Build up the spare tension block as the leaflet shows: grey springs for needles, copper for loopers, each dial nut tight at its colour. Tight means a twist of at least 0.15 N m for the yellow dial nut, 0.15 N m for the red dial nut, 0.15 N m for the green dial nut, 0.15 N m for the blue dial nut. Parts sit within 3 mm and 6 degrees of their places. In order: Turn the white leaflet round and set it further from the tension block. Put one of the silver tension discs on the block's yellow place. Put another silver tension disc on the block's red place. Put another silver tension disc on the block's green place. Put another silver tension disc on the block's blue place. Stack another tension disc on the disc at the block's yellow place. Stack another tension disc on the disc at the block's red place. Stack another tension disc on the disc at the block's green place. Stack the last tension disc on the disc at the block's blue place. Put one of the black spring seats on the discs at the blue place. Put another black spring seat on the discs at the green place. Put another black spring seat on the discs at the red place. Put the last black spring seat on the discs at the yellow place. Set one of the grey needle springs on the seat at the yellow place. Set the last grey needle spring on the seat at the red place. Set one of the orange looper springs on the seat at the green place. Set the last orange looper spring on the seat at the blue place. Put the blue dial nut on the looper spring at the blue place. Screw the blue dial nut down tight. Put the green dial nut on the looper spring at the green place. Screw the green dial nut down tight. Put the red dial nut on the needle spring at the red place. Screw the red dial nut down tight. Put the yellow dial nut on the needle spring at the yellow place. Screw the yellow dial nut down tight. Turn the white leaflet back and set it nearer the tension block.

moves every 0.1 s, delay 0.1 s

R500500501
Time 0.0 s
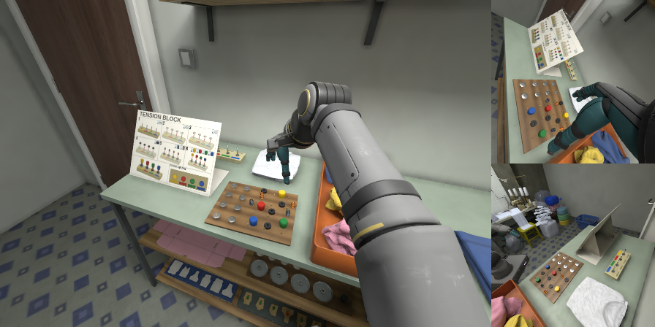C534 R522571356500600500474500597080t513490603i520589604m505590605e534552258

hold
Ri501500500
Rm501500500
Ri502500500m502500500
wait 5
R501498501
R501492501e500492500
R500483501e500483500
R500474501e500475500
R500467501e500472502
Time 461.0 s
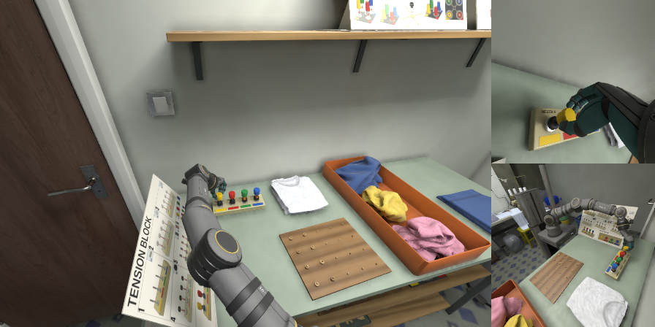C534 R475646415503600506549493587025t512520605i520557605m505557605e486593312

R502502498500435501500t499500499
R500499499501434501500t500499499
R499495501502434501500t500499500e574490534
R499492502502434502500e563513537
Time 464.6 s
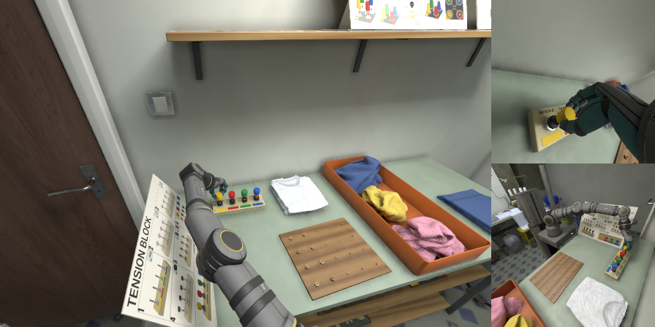C534 R475646414504600505565493575021t512522604i520555605m506555605e489601318

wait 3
R500498499
hold
hold
Rt502512497i499495499m499495499
R500498500500497500500t501503500i500498500m500498500
R500498500500484500500t500499500i500501500m500500499
R501499500500469500500t500498500m501501500e487467473
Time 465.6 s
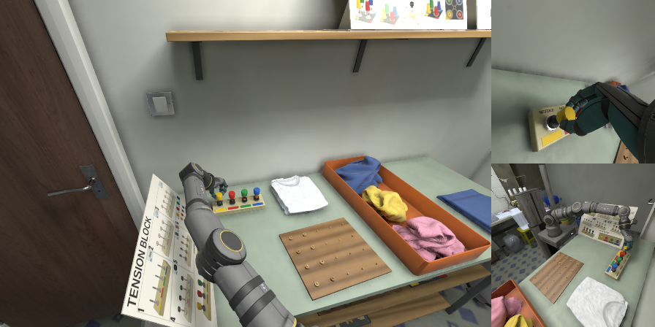C534 R475646414504600505565493576022t512522605i520556606m505556605e489601318

R501499499500455500500t500498500i500502500m500502500
R503500499500446500500t500498500i500503500m500502500
R503502499500440500500t500498500m500502500
R502501499501436500500i500502500
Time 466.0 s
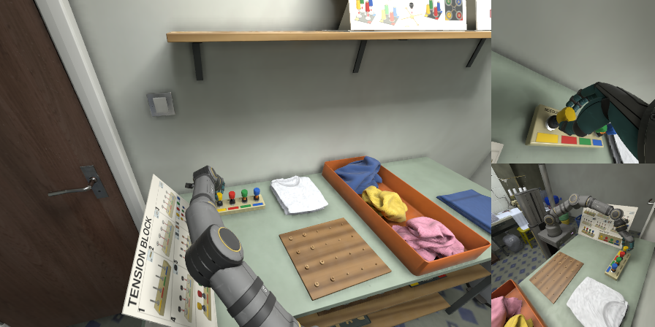C534 R475646414501600505520495598027t512519605i520559606m506559605e487589310

R501499499501434500500
R500495501502433501500
R500492502502434502500
R500491503501434503500
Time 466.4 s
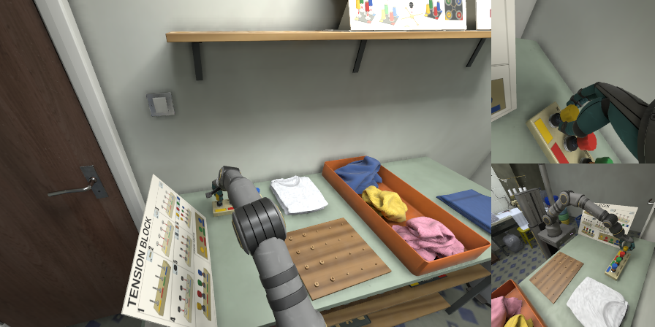C534 R474648413499600504448496586030t512518605i520560606m506561606e508577317

R502493503501441503500
R504496502500460503500
R505498501500479502500t500501500
R504499500
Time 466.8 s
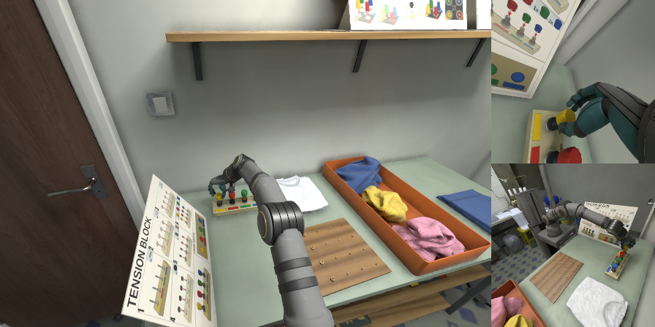C534 R474646414494600503409493542030t513517605i520560606m506560605e521588329

hold
hold
Rt500502500i500497500m499498500
R501500500500499500500t500506500i500493500m499494500
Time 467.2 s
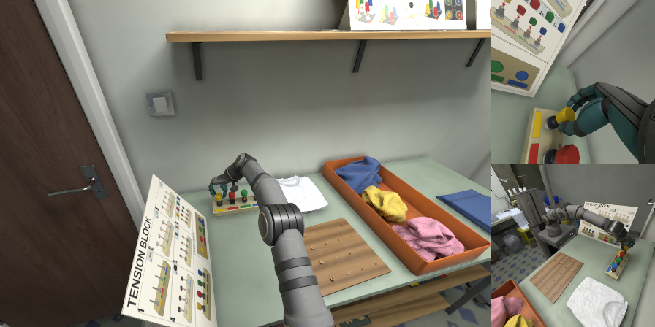C534 R474646414494600503408493538029t513518605i520560606m506560605e521591330

R501500500500498500500i500493500
R501500500500497500500t500501500i500492500m500494500
R501500500500497500500t500505499i499496499m500498499
R501500500500499500500t501512497i498494498m500495498
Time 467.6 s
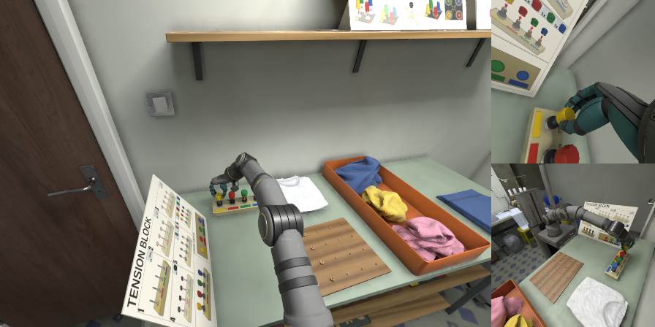C534 R474646414493600503407493536022t513520605i521555607m505556606e522592331

R500500500500514500500t502518494i498492496m500493496
R500500500500532500500i499491497
R500499499500546500500
R501500499500552500500m500494498
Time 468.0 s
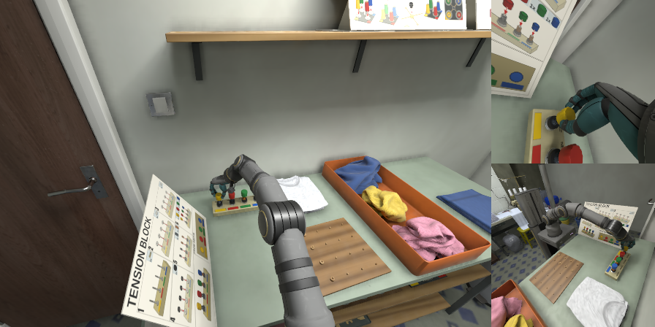C534 R474646414494600504415493553021t513522604i521554605m505555605e521588329

R501500499500553500500
R501500500500553500500
R501500500501552500500e439500468
R501499500501551500500
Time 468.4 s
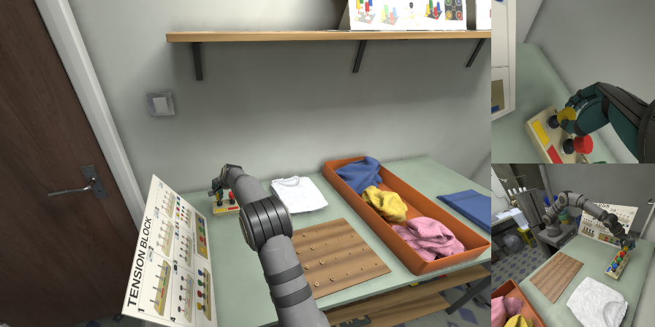C534 R474647414497600505459494591020t512523604i521555606m505557605e511576319

R500499500501551500500
R500498500501553499500t502515496i497490497m500492497
R499498500501553499500
R499498501501551499500
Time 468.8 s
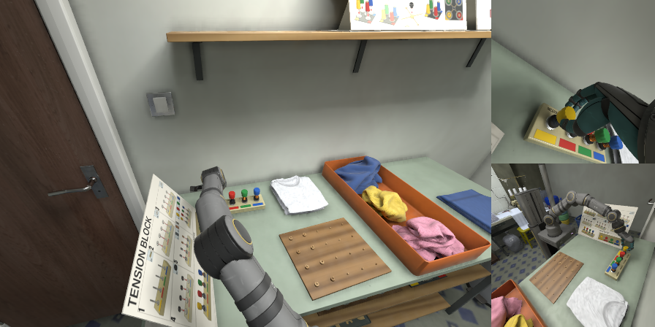C534 R475646414500600505516495599020t513523604i521555606m506556605e492583311

R499498501501549499500
R500498499501537499500
R501499499501522499500
hold
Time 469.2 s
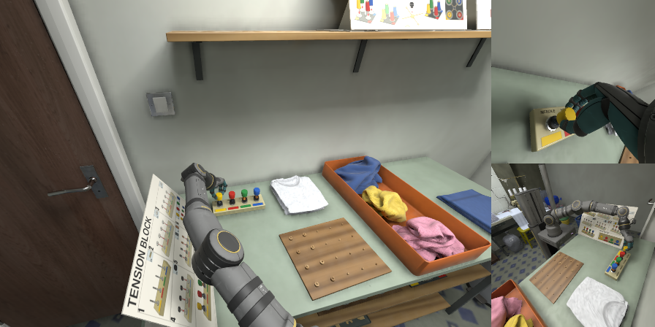C534 R474646414504600505562494578021t512522604i520554606m506556605e487599316

hold
hold
hold
Rt502511497i499494498m499495498
R501499499500496500500t500503500i500499500m500499500
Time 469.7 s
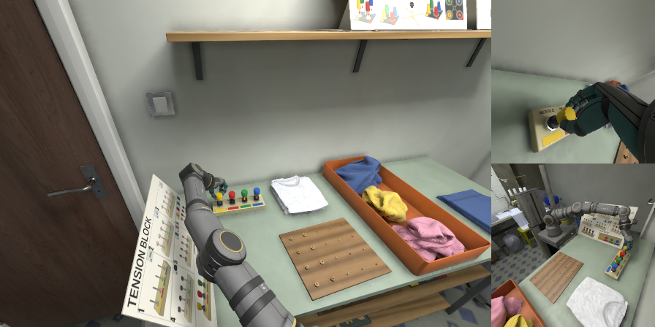C534 R475646414504600505565493575020t512522604i520555606m506556605e489602318

R501498500500483500500t500499500i500501500m500501500
R501499500500469500500t500499500i500501500m501501500
R501499499500456500500t500498500i500502500m500502500
R502501498500446500500t500498500i500503500m500503500
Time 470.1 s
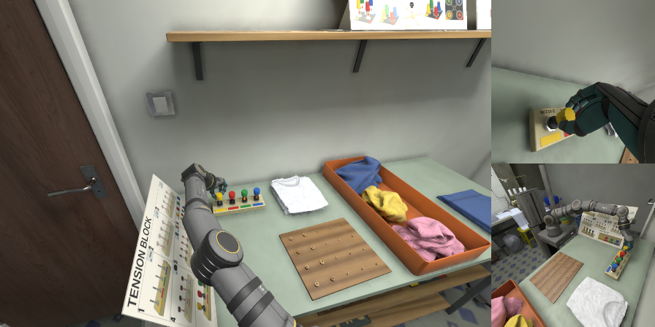C534 R475646414504600506558493581024t513520605i521556606m505557605e486597314

R503502498500439500500t499498500
R502501499500436500500i500503500m500501500
R500498500501434500500e573471528
R499495501502434501500
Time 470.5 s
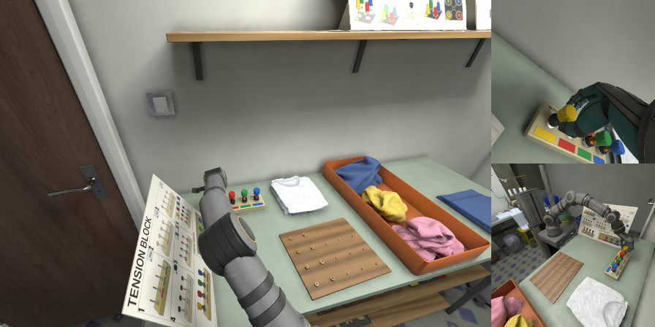C534 R475648414500600505493495600029t512518605i521560606m506560605e496580312

R499493502502434502500
R500492503501435503500
R502493503500441503500
R504496502500460503500t501501500
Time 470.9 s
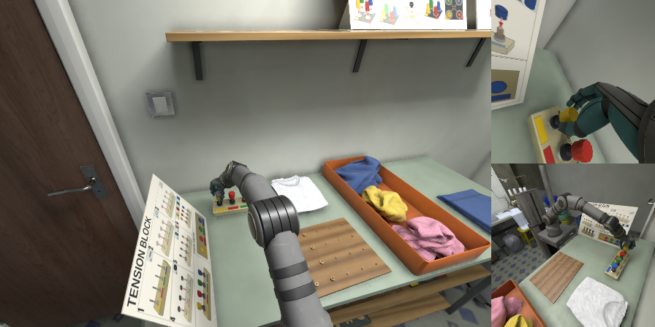C534 R474647414498600504427495568030t512518605i521561606m506560605e517580324

hold
hold
hold
R501499500i499499500
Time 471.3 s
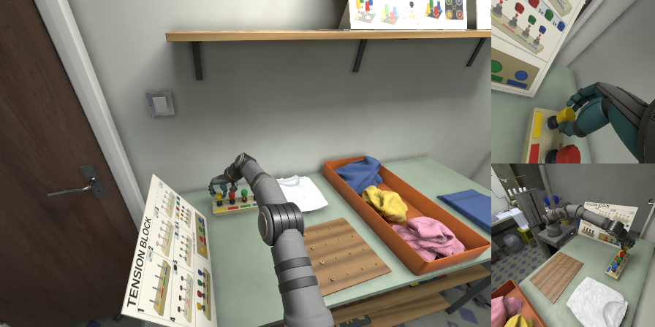C534 R474646414494600503408493539029t513518605i521561606m506560605e521591330

Rt500502500i499497500m500499500
R501499500500499500500t500505500i500493500m500495500
R501499500500498500500t500505500i500493500m500495500
R501500500500497500500t500501500i500493500m500495500
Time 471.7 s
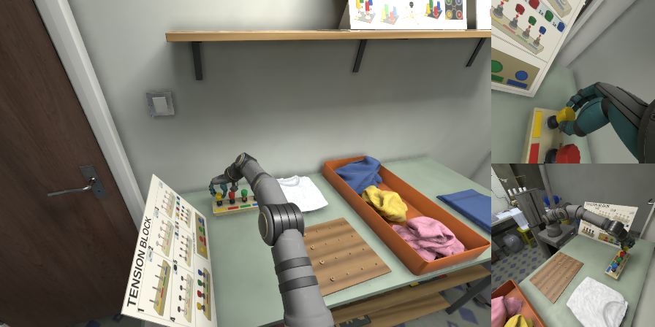C534 R474646414494600503408493539025t513520605i520558606m506558605e521591330

R501500500500497500500t500505499i499496499m500498499
R501500500500497500500t501512497i499494498m500495498
Rt501518495i499492497m499493497
R500500500500509500500i499491497
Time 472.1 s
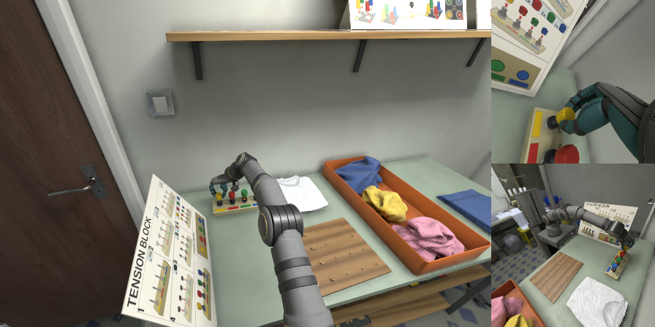C534 R474646414494600503407493537022t513521605i520555606m506557606e521593331

R499500500500527500500t501517495i498489497m500491497
R500499499500542500500m500492497
R500500499500550500500i498490497
R501500499500553500500
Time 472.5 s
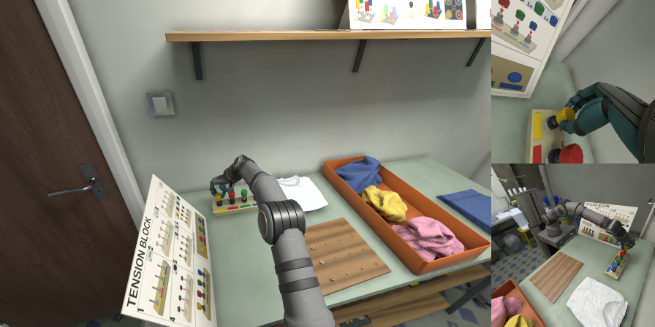C534 R474646414495600504417494555020t512522605i520554606m505555605e520585327

R501500499500553500500
R501500500501552500500
R501500500501552500500e436510469
R501500500501552500500
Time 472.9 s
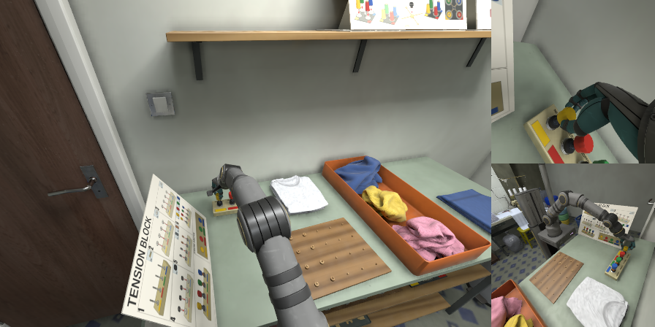C534 R474646414498600505462494592020t511523604i520555606m505556605e508576317

R501499500501553500500
R500498500501553499500
R500498500501551499500
R500498501501550498500
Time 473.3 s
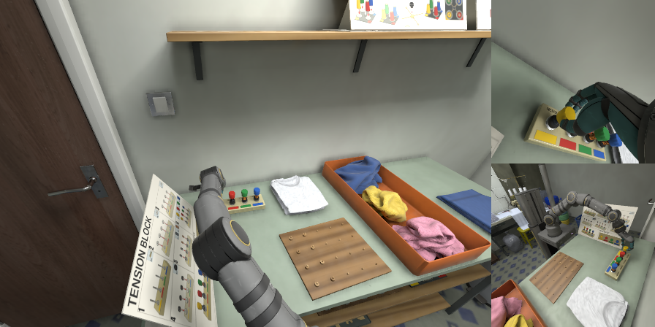C534 R475646414500600505519495598020t512523604i521555606m505556605e490585310

R500499500501541499500t503517495
R500499499501527499500
hold
R501499499
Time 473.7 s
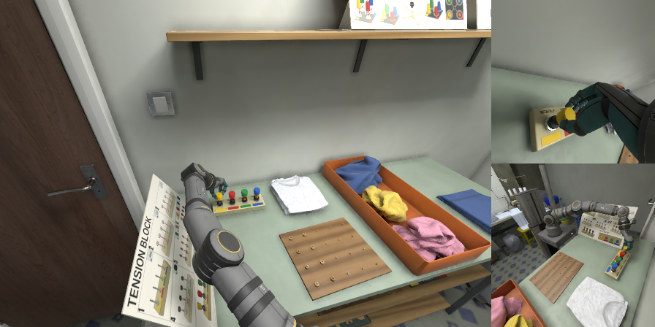C534 R475646414504600505563494578020t513522605i520555606m505556605e488600317

hold
hold
R501499499500499500500t502514496i498492497m500494498
R501499499500496500500t501505499i499497499m500498499
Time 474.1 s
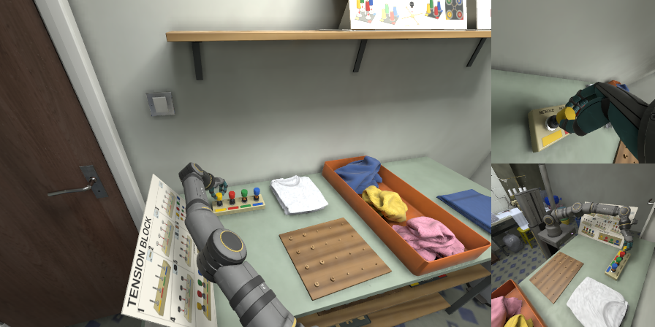C534 R474646414504600505566493575020t513522604i520555606m505556605e489602318

R501499500500483500500t500499500i500501500m500501500
R501499500500468500500m500501500
R501499499500454500500t500498500i500501500m500502500
R502501499500444500500t500498500i500502500m500502500
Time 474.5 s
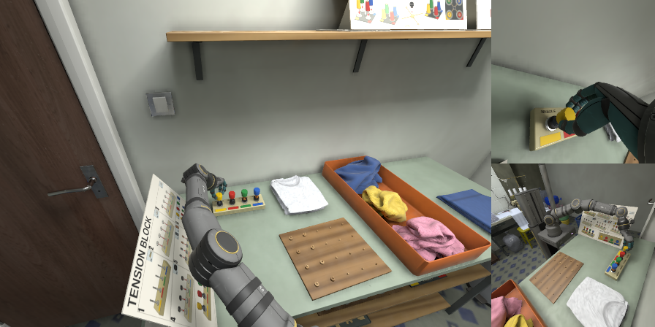C534 R475646415503600506548494587024t513520605i520556606m505557605e487597314

R503502499500438500500t500497500i500503500m500503500
R502501499501435500500m500502500
R500498499501435501500t500499500
R499494500502434501500e572492534
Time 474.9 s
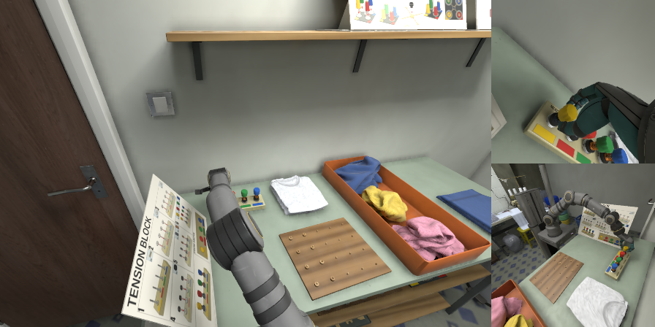C534 R475648414500600505482495598030t513518605i520560606m505560605e497580313

R499492502502434502500
R500492503501435503500m500499500
R502494503501443503500i500501500
R504496502500462503500
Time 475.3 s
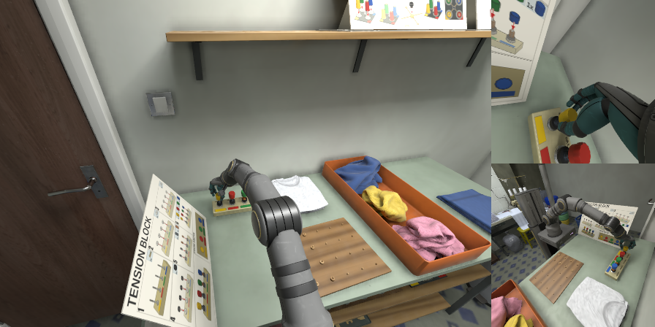C534 R473647414497600504421495561030t513517605i520560606m505560605e517581324

Rt499501500
hold
Rm500501500
hold
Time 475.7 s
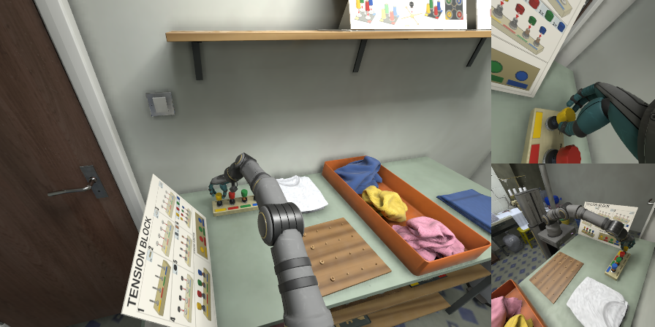C534 R474646414494600503408493539029t513518605i520561606m505560605e521591330

Ri500499500
R501500500500500500500
Rt500505500i500494500m500495500
R501500500500499500500i500493500
R501499500500498500500t500505500i500493500m500495500
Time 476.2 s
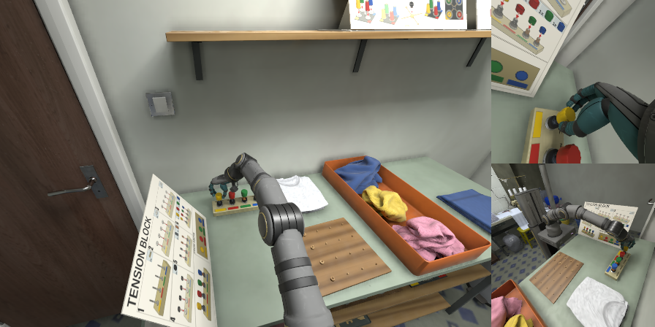C534 R474646414494600503408493539027t513519605i520559606m505559605e521591330

R501499500500497500500t500502499i499497499m500499499
R501500500500497500500t501509498i499495498m500496498
R501499500500497500500t501515496i498492497m500493497
R500499500500503500500t501517495i499490497m500492497
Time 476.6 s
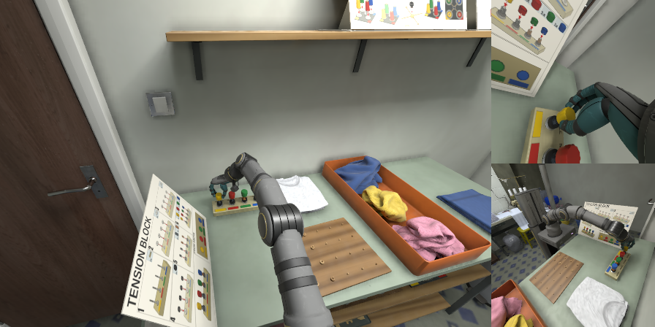C534 R474646414494600503407493537022t513521605i520556606m505557605e521592330

R499499500500520500500
R500499500500537500500
R500499499500549500500
R501500499500553500500i498492498
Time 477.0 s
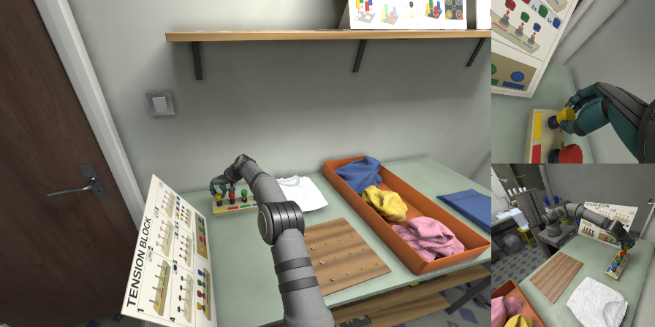C534 R474646414494600503415494552020t512522604i521554605m505556605e520586328

R501500499501554500500
R501500500501553500500
R501499500501552500500
R501499500501551500500t504515496i498491497
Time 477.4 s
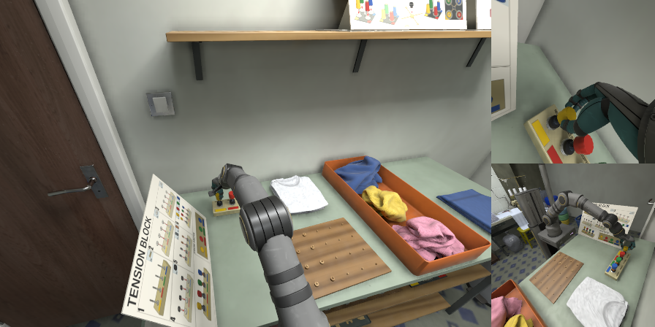C534 R474646414497600505458494591020t511523604i521555606m505557605e509576317

R501499501501552500500
R500498500501552499500
R500498500501552499500
R500498500501550498500
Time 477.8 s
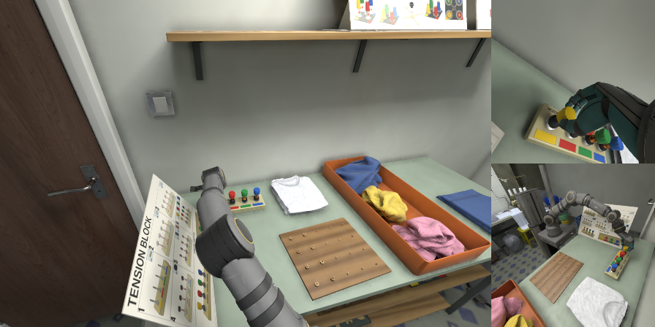C534 R475646414499600506507495600020t513523604i521555606m505556605e491584311

R500498500501545499500
R500499499501531499500
hold
hold
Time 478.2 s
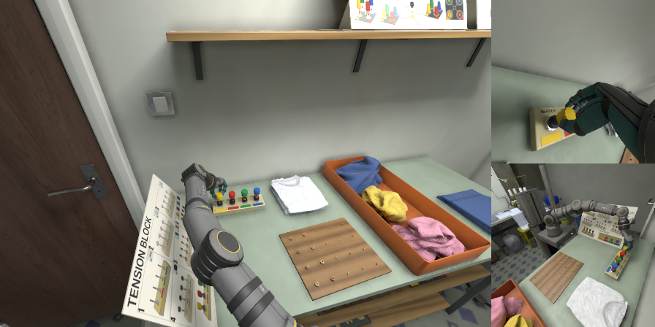C534 R475646414504600505561494579020t513522604i521555605m505556605e488599316

R501499499500502500500t501514496i498492498m500495498
Rt501512497i498493498m500495499
Rt501513496i498491497m500494498
Rt501514496
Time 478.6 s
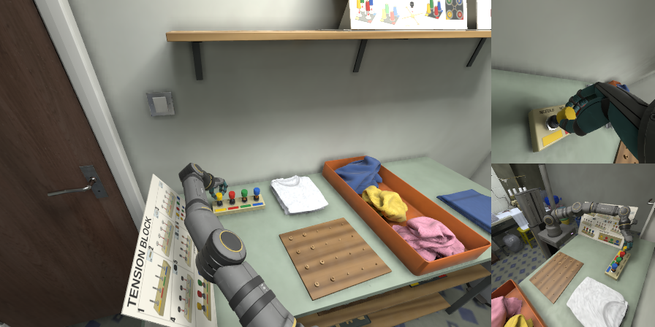C534 R474646414504600505565493575021t513523604i521556606m505557605e489601318

R501499500500499500500t500507499i499496499m500497499
R501499500500498500500t500499500i500500501m500501500
R501498500500488500500t500499500i500501500
R501499500500473500500t500499500i500502500m500502500
R501499499500459500500t500499500m500502500e493457472
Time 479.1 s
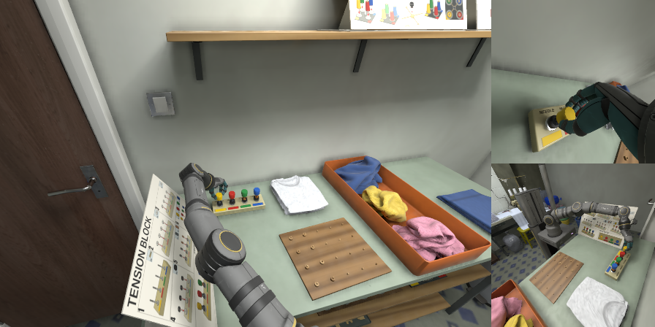C534 R475646414504600506563493577024t513521605i521557606m505558605e488600317

R502500499500448500500t500498500i500503500m500503500
R503502499500441500500m500501500
R502502499500437500500i500502500
R501500499501435500500
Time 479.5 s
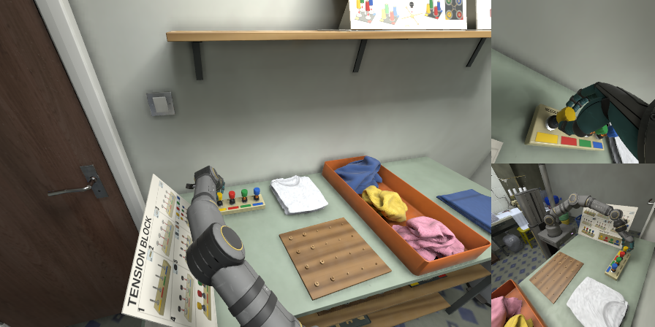C534 R475647414501600506516494599028t513519605i521559606m505560605e490585310

R500495500501434501500
R500492501501434502500
R500491503501434503500
R501493503501437503500
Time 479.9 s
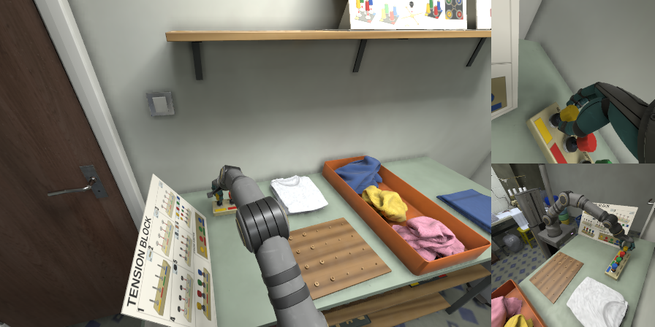C534 R474648413499600504446496584029t513518605i521560606m505560605e512577320

R503495503501455503500
R505497502500475502500
Rt499501500
R503500500500497501500
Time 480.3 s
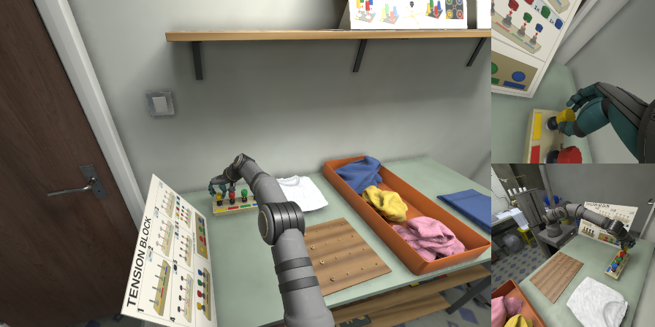C534 R474646414494600503409494542030t513518605i521560606m505560605e521590329

hold
hold
hold
R500499500
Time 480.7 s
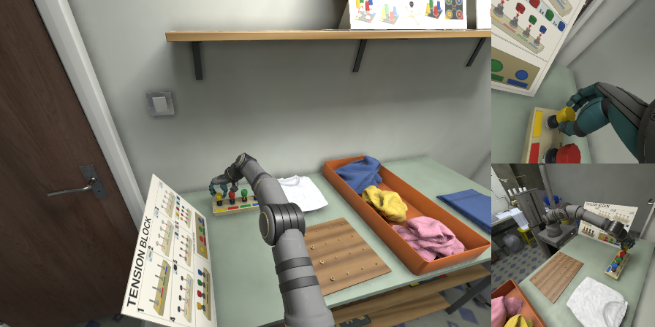C534 R474646414494600503408493539029t513518605i521560606m505560605e522591330

Rt500506500i499493500m500495500
R500499500500499500500
R501499500500498500500t500506500i500492499m500495500
R501500500500497500500t500504499i500496499m500498499
R501500500499497500500t501511497i499494498m500496498
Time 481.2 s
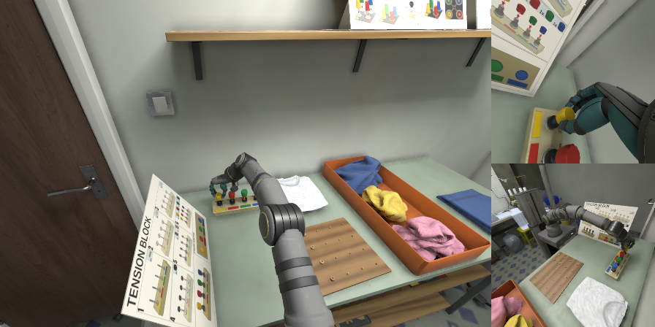C534 R474646414494600503408493538022t513521605i521556606m505556606e522591330

R501500500499497500500t501517495i498491497m500493497
R500499500500506500500t501517495i498490497m500492497
R499499500500524500500e495465483
R500499499500541500500
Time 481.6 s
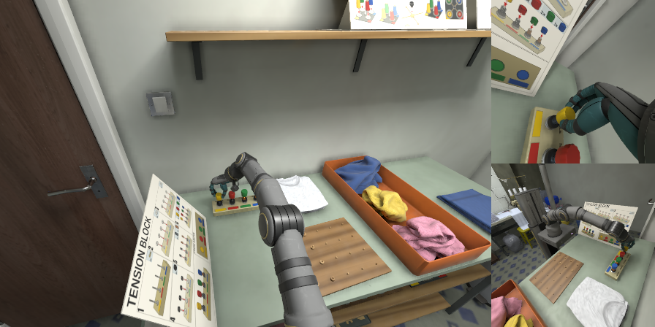C534 R474646414494600502408493539021t513522605i520555606m505556605e522593331

R500500499500550500500t502517495
R501500499500553500500
R501500499501553500500
R501500499501552500500
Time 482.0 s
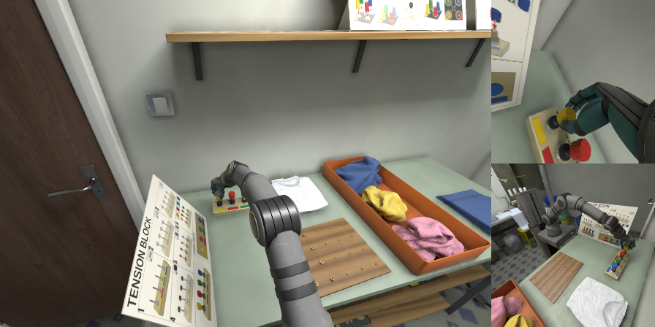C534 R474647414496600504436494576020t511522605i520554606m505556605e516579322

R501500500501551500500
R501499500501551500500
R501499500501552499500
R500498500501553499500
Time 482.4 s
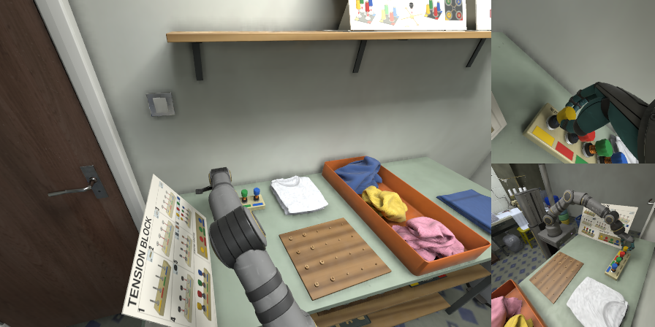C534 R475647414498600506488494599020t512523604i520555606m506556605e498579313

R500498500501552499500
R499498501501551499500
R500499500501543499500
R500499499501528499500
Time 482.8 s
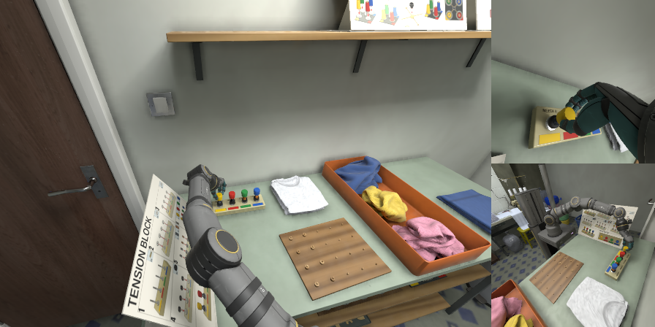C534 R475646414503600505551494586021t512522605i520555606m506556605e486593312

Rt504517495
hold
R501499499
hold
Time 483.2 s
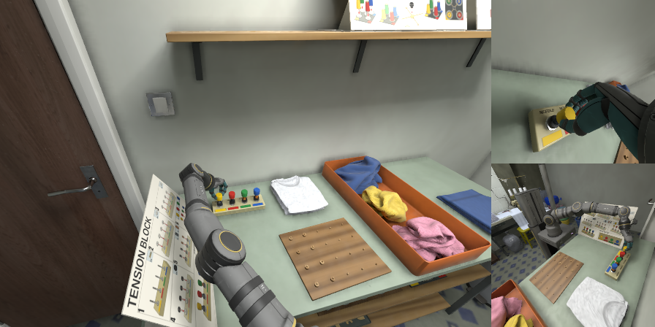C534 R474647414504600505565493576021t513522604i520555606m506556605e488601317

Rt502513496i499492498m499494498
R501499499500499500500t501505499i500497499m500498499
R501499500500497500500t500499500i500501500m500501500
R501499500500484500500t500499500
R501499500500468500500t500498500i499501500m500502500
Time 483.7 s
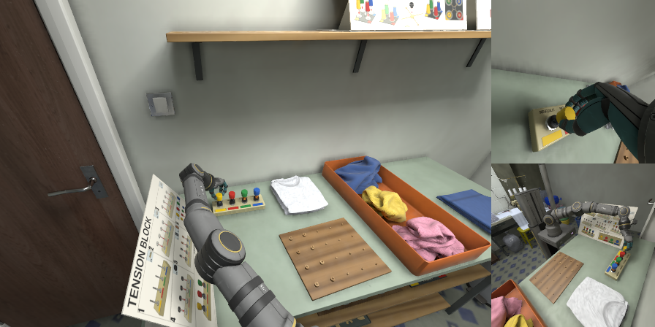C534 R475647414504600505565493576022t513522605i521556606m505557605e488601317

R501499499500454500500t500498500i500502500m500502500e498454474
R502501499500445500500t500497500i500503500m500503500
R503502499500439500500t500498500i500504500m500501500
R502501499501436500500t500499500
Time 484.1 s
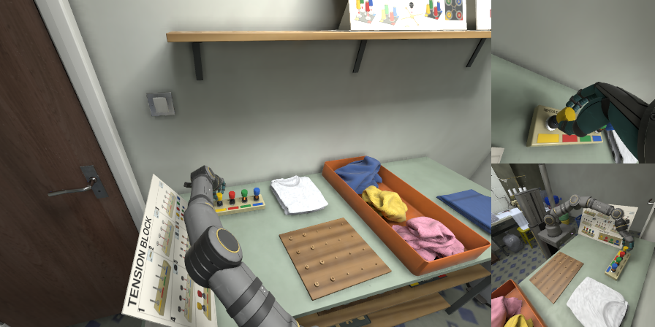C534 R474647414501600506526494596028t513519605i520559606m505559605e487588310

R501498500501435500500i500501500
R500494501502435501500
R500492502502434502500t500501500i500499499
R501491503501434503500
